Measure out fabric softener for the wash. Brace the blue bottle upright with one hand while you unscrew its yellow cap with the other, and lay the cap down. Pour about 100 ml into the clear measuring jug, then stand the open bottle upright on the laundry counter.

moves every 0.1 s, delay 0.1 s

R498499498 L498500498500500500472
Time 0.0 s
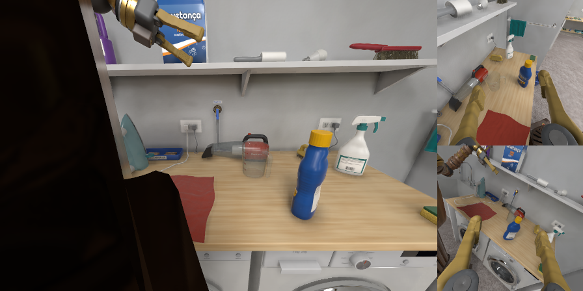C520 R581473255458527587589490545100e581447131 L487478359586545524538472412100e395511316

R498501499500501500500 L501500499500501501500
R498504502 L506503498500502503500
R496510507500503500500 L516508497501504506500
R496517512500505500500 L526514495501506510500
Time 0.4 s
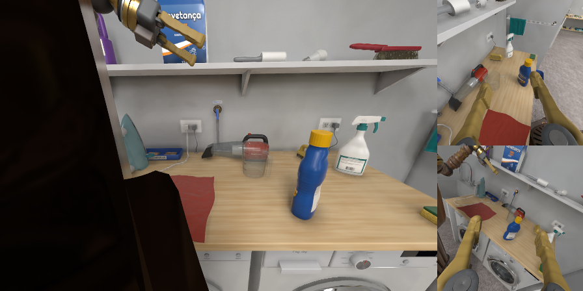C520 R581474255459527587589490545100e582447131 L488479359586546523538473412072e395510317

R495524517501507501500 L537520493501508515500
R494530522501509501500 L546525492502510519500
R494534525501510501500 L552528491502512521500
R493536526501510501500 L555530490502513522500
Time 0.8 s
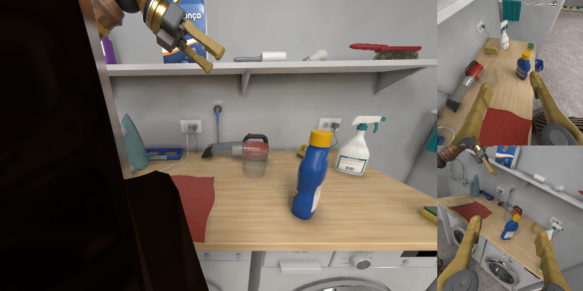C520 R580481261465526590592491538100e585449135 L501486357579560516534480408072e397502324

R493536526501511502500 L555530490502513522500
R492536526502511502500 L555530490502513522500
R492536526502511502500 L555530490502512522500
R493537526502511501500 L556530490503512522500
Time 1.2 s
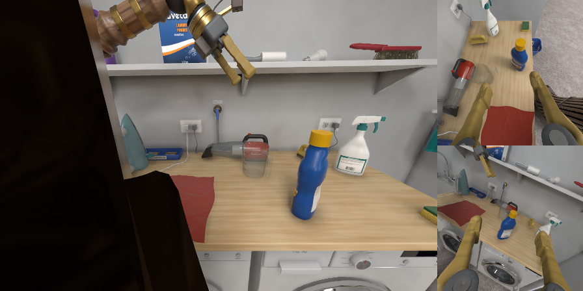C520 R578493270476524594596492527100e591459142 L519495355563577507524489403072e409484337

R493537526501511501500 L556530490503512522500
R493537526501510501500 L555530490503513522500
R492536526502510502500 L555529490502513522500
R492537527502510502500 L555529489502513522500
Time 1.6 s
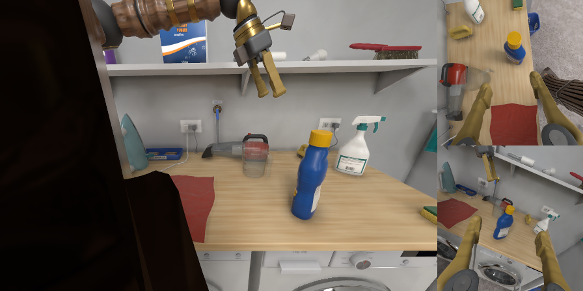C520 R576505279486523596598493516100e597476150 L537505352543590502512496401072e431466346

R492537527502511502500 L556529490502513522500
R493537527502511502500e497552538 L556529490502513522500
R492537526501511502500e494548538 L553527490502512521500
R492537526501511501500 L548524490502511519500
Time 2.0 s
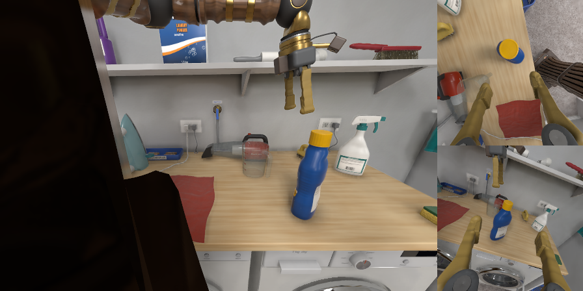C520 R575515287495521598600494506100e597494160 L553514351522598499500499400072e461456346

R491537526501511501500 L538519490502509515500
R492537526502511501500 L527514492502507511500
R492536527502510501500 L516508494501511507500
R491537526502510501500 L507504496501519503500
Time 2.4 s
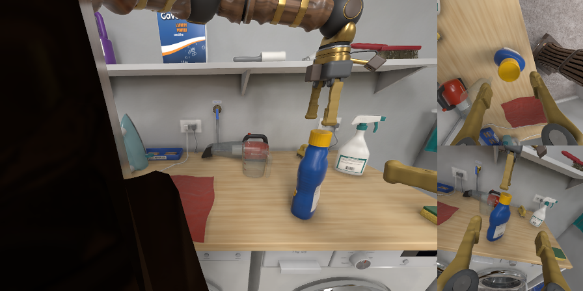C520 R572529297508520598600496493100e593509170 L567521348502600500489500401072e485456340

R491536527501510501500 L502501497500533501500
R492537526501511501500 L499500498500547500500
R492536526501511501500 L498499499500558500500
R492537526501511501500 L497499499500564500500
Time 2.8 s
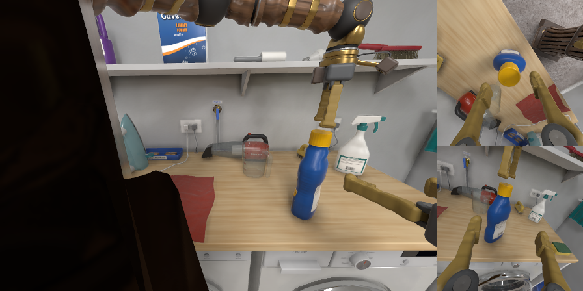C520 R571541306519518596598498481100e586523180 L569522348500600500453500412072e490458338

R492535524501510501500 L497499499500566500500
R492531522501509501500 L497499499500567500500
R494525517501507501500 L497499499500561500500
R495519513501505501500 L497499498500551500500
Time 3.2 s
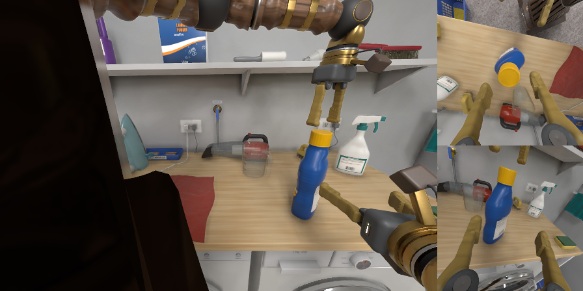C520 R569552314529518594596499471100e576534188 L569522348500600500406500465072e490459339

R497512508 L497499498500535500500
R497506504500502500500 L497499498500520500500
hold
hold
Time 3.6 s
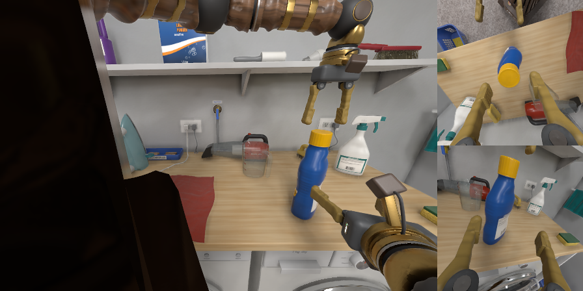C520 R568556317532517593595500467100e570537192 L569522348500600500400500502072e490460339

hold
hold
hold
hold
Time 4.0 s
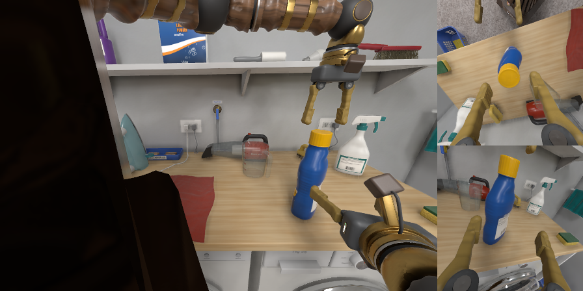C520 R568556317532517593594500467100e570538192 L569522348500600500400500504072e490461339

hold
R498498498
L497498498
R498498498
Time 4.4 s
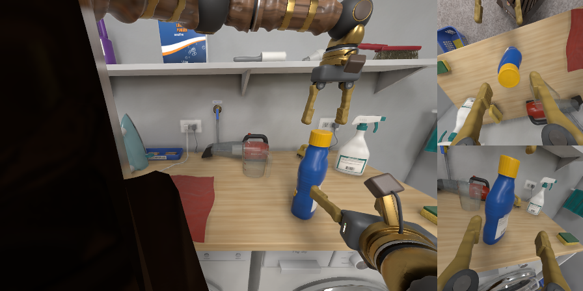C520 R568556317532517593594500467100e570537192 L569522348500600500400500504072e490460339

hold
hold
L497500499500502500500
L497500499500509500500
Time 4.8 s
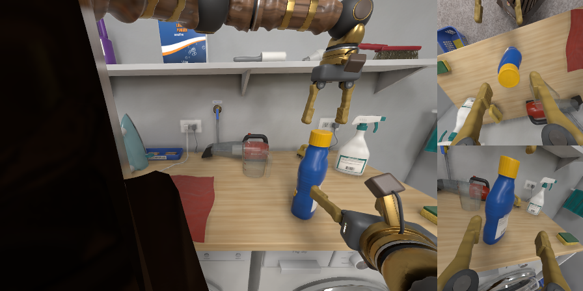C520 R568556316532517593594500467100e570537192 L569521347500600500400500504072e489460339

L497500499500518500500
L497499498500531500500
L497499498500542500500
L498499498500550500500
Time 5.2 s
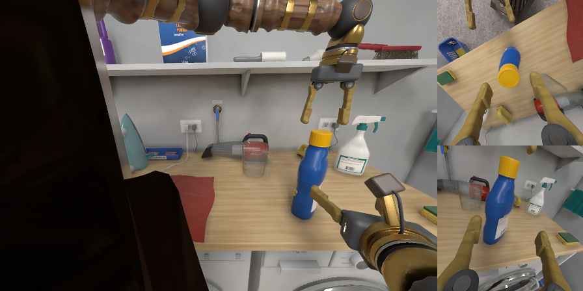C520 R568556316532517593594500467100e570537192 L569522348500600500403500525072e489461339

L498499498500552500500
L498499499500546500500
L497500499500537500500
L497502499500525500500
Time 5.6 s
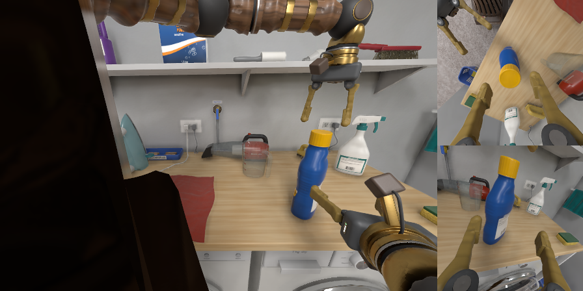C520 R568556316532517593594500467100e570537192 L569522348500600500430500571072e489462340

L497505498500516500500
L498510498501513500500
L499515499501513500500
L499520500500516500500
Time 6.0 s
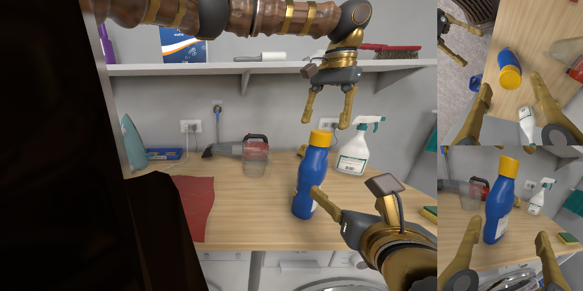C520 R568556316532517593594500467100e570537192 L569524348500600500446500584072e489463340

L499524500500518500500
L499524500500518500500
L499522499500516500500
L499517499500513499500
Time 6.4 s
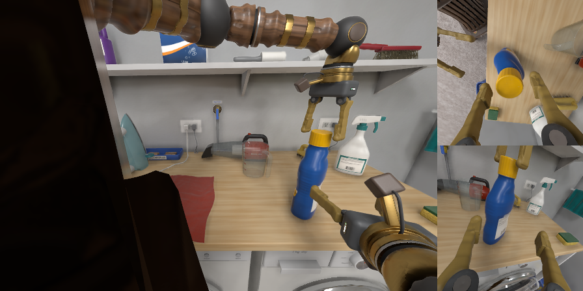C520 R568556316532517593594500467100e570537192 L569531348499600500463500593072e490467340

L498512499500509499500
L497507499
L497503499500503500500
hold
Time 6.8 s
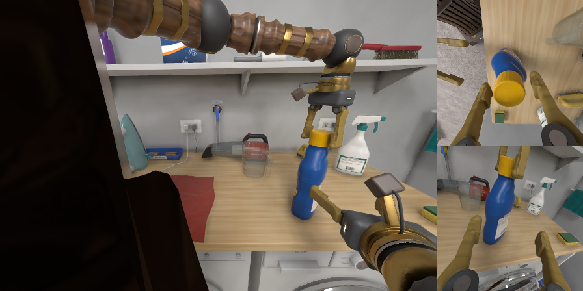C520 R568556316532517593594500467100e570537192 L570535348500600500472500596072e491469341

hold
hold
hold
L497499498501500500460
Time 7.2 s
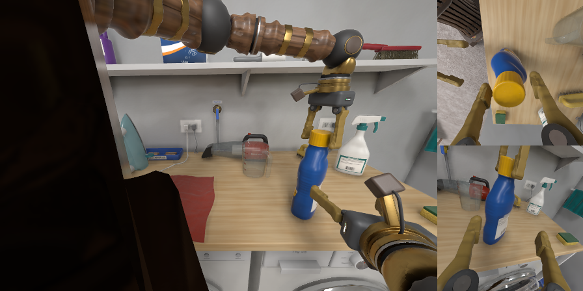C520 R568556316532517593594500467100e570537192 L570536348500600500473500596072e491469341

L498499498501500500460
L498499498501500500460
L498499499500499500460
L497499499500499500490
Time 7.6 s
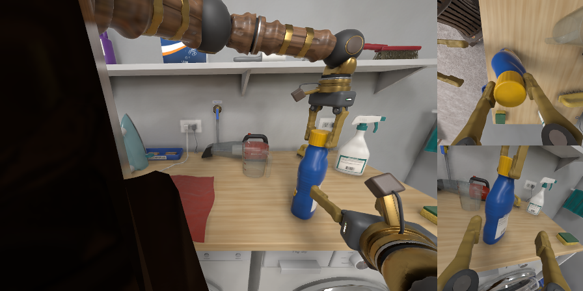C520 R568556316532517593594500467100e570537192 L570536348500600500473500596048e491469340

L497499499500500500490
L497499499500500500490
hold
hold
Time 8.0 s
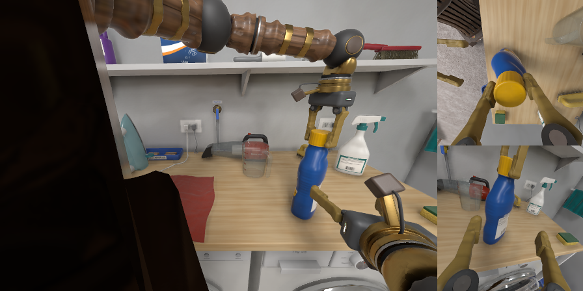C520 R568556316532517593594500467100e570537192 L570536348500600500473500596048e491469340

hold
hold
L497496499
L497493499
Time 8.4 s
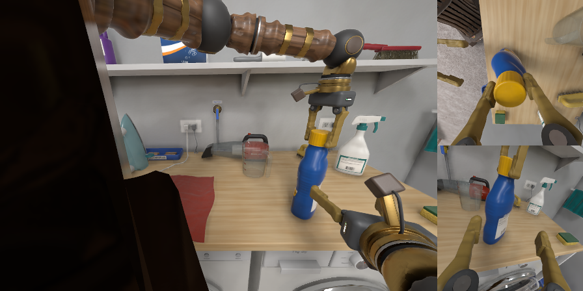C520 R568556316532517593594500467100e570537192 L570536348500600500473500596048e491469340

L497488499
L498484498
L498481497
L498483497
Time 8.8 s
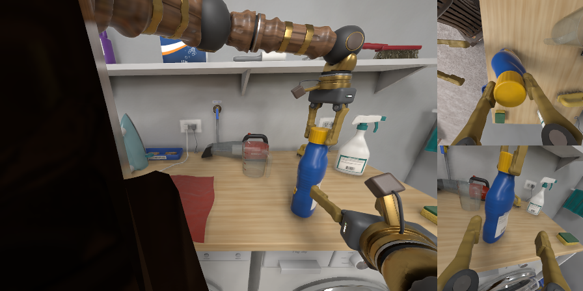C521 R568556316532517593594500467100e570537192 L570533348499600500473500596048e490468340

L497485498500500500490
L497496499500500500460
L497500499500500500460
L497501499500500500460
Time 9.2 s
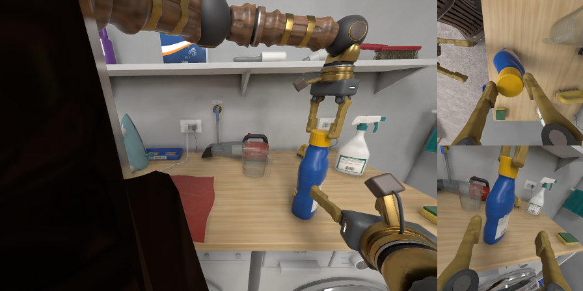C520 R568556316532517593594500467100e570537192 L570530348500600500473500596049e491467340

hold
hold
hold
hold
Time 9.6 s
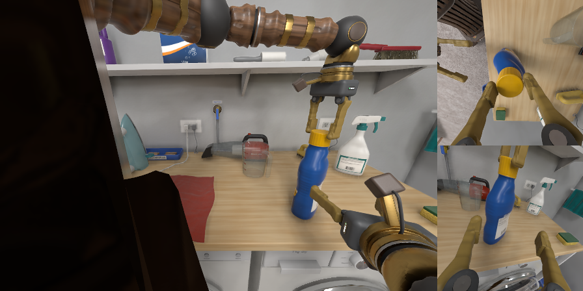C520 R568556316532517593594500467100e570537192 L570530348500600500473500596049e490467340

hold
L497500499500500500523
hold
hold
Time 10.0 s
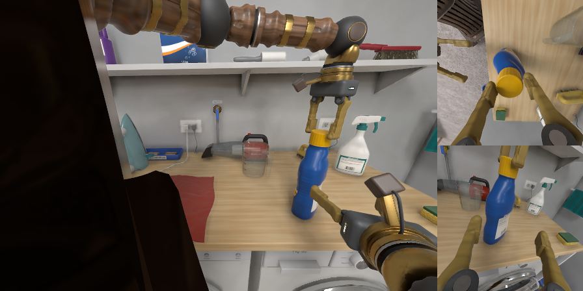C520 R568556316532517593594500467100e570537192 L570530348500600500473500596058e490467340

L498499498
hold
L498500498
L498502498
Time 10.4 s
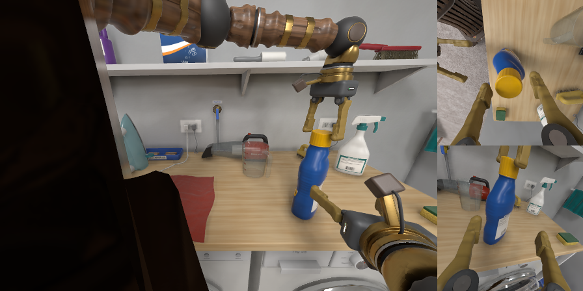C520 R568556316532517593594500467100e570537192 L570530348500600500473500596072e490467340

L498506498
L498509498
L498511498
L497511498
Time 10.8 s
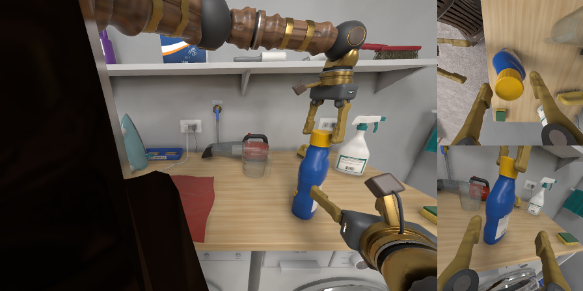C520 R568556316532517593594500467100e570537192 L570532348500600500473500596072e491468340

L497509498
L497507498
hold
hold
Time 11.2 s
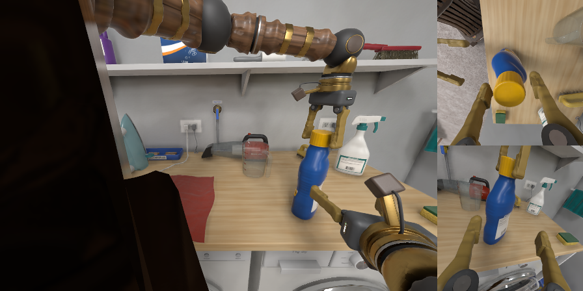C520 R568556316532517593594500467100e570537192 L570535348500600500473500596072e491469340

hold
hold
L498499499501500500460
L498499499501500500460
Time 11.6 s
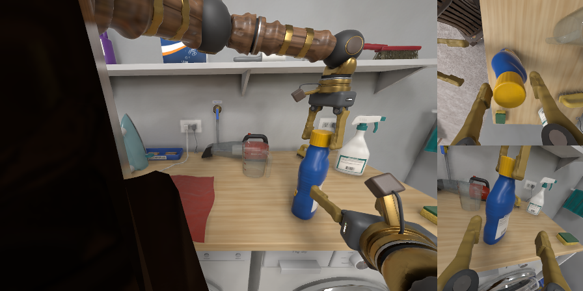C520 R568556316532517593594500467100e570537192 L570536348500600500473500596072e491469340

L498499499501500500460
L497499498500500500460
L497499499500500500460
L497499499500500500490
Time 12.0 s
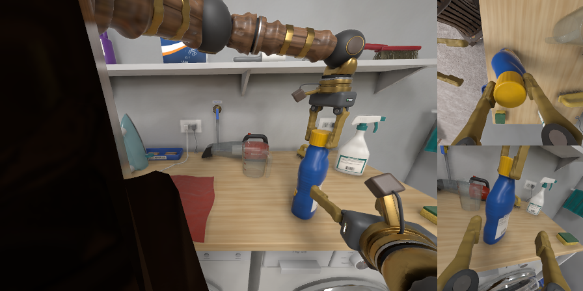C520 R568556316532517593594500467100e570537192 L570536348500600500473500596048e491469340

L497499499500500500490
L497499499500500500490
hold
hold
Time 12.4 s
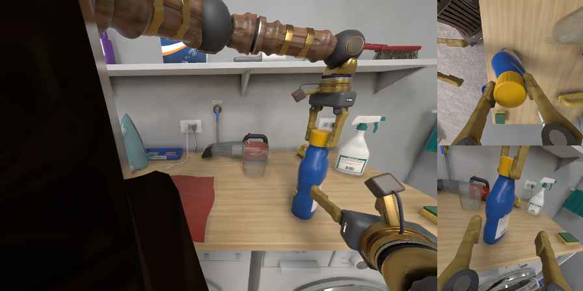C520 R568556316532517593594500467100e570537192 L570536348500600500473500596047e491469340

hold
hold
L497496498
L497492498
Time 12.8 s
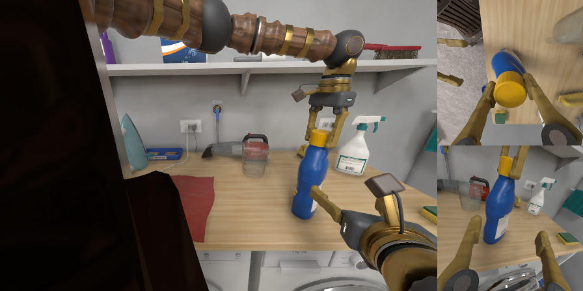C520 R568556316532517593594500467100e570537192 L570536348500600500473500596047e491469340

L497488498
L498483498
L498482498
L498484498
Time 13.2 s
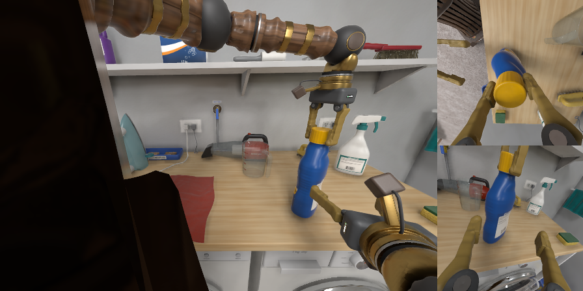C520 R568556316532517593594500467100e570537192 L570534348499600500473500596047e491468340

L497486498
hold
hold
hold
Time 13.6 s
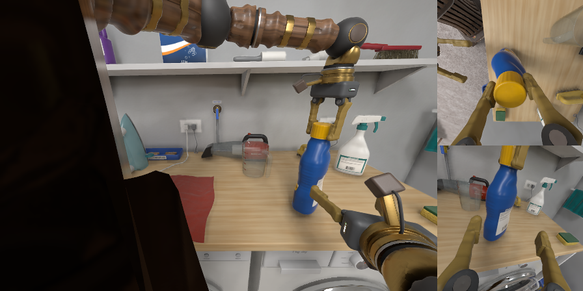C520 R568556316532517593594500467100e570537192 L570531348500600500473500596047e491467340

hold
hold
L498496497500498500500
L499495495500496500500
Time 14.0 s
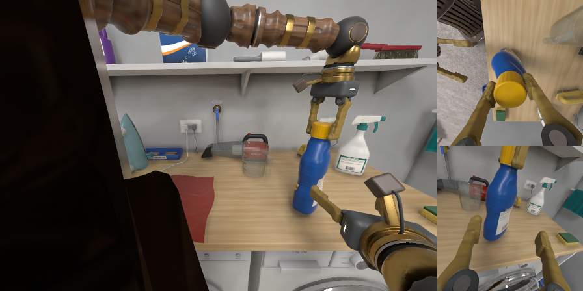C520 R568556316532517593594500467100e570537192 L570530348500600500473500596047e491467340

L501496493500492500500
L503496491500489500500
L505496488500484500500
L507496485500481500500
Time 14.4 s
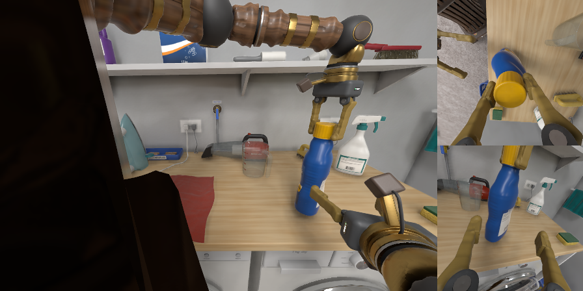C520 R568556316532517593594500467100e570537192 L571530346499600500464500593047e492467339

L507496484501479500500
L507497484501479499500
L506500486501481499500
L504503488500485500500
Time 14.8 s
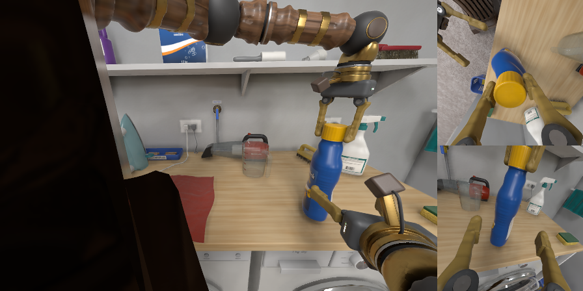C520 R568556316532517593594500467100e570537192 L574530342500600500444500583047e495466338

L502506491500489500500
L500507493500492500500
L499507496
L498507497
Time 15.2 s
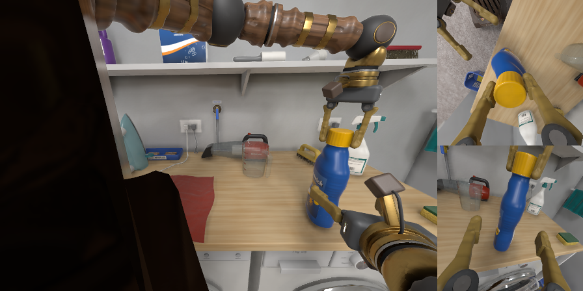C520 R568556316532517593594500467100e570537192 L576533340500600500435500576047e497467336

L497505498
L497503498
hold
hold
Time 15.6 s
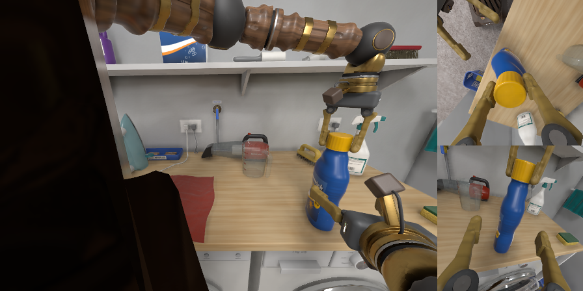C520 R568556316532517593594500467100e570537192 L576536340500600500434500575047e497468336

hold
R500500503
R501502507
R504504515
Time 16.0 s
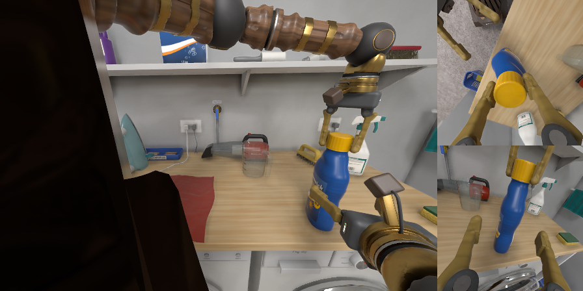C520 R568556317532517593594500467100e570537192 L576536340500600500434500575047e497468336

R506507522
R509510530500499500500
R512512535
R513512538500499500500
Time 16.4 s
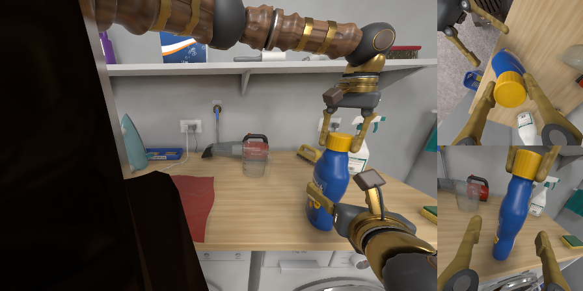C520 R571559325532517593595500467100e568537198 L576536340500600500434500575047e497468336

R513511538501499500500
R512509535
R509508530
R506505521500499500500
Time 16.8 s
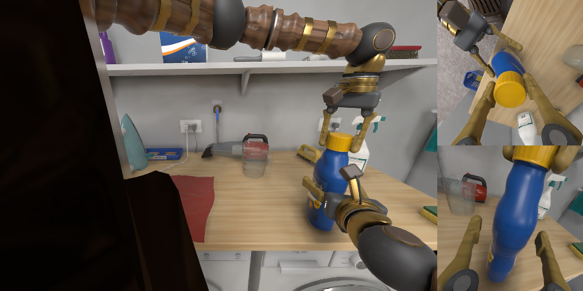C520 R576562337531516594595500468100e561535209 L576536340500600500434500575047e497468336

R503503513
R500500505
hold
hold
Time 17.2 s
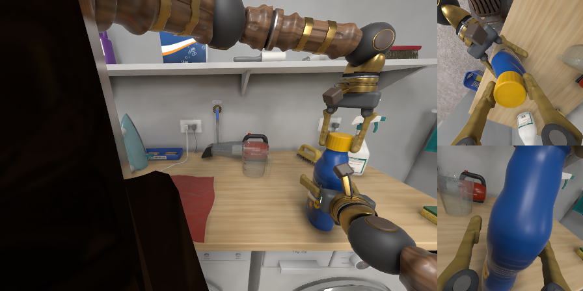C520 R578565343530516594595500469100e556534217 L576536340500600500434500575047e497468336

R497494496
hold
hold
R498493495500500500460
R498493495500500500460
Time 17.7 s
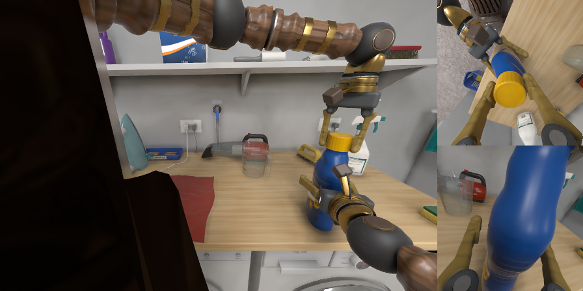C520 R577565343530516594595500469100e555534217 L576536340500600500434500575047e497468336

R498493495501500499460
R497493495501500499460
R497493495501500499460
R497493495500500500490
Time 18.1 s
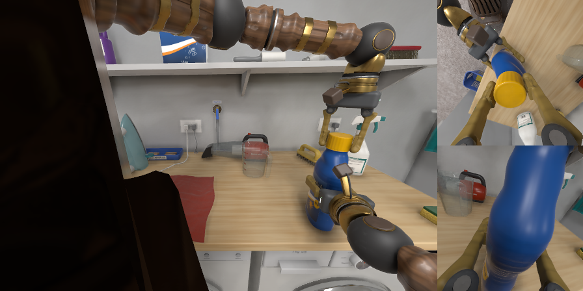C520 R578565343530516594595500469064e555534217 L576536340500600500434500575047e497468336

R497494495500500500490 L497499499500499500500
R497494495500500500490 L497499499500492500500
L497499499500484500500
L497499499500471500500
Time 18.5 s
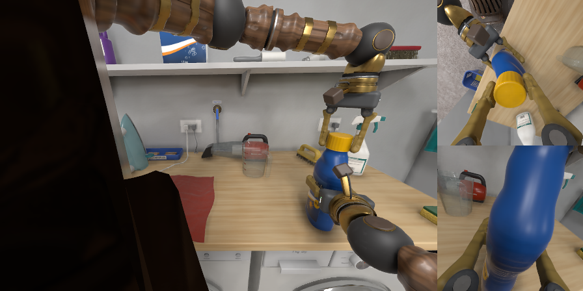C520 R578565343530516594595500469063e555534217 L576536340500600500431500572047e497468337

L497499498500459500500
L497499498501446500500
L497499499501436500500
L497499499501429500500
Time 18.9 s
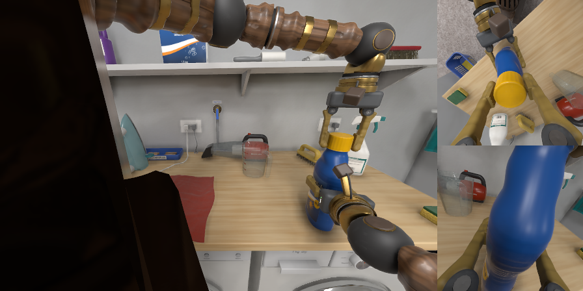C520 R578565343530516594595500469063e555534217 L576536340500600500406500534047e497467336

L497499499501426500500
L497498499501425500500
L497498499501424500500
L497498499501424500500e518510489
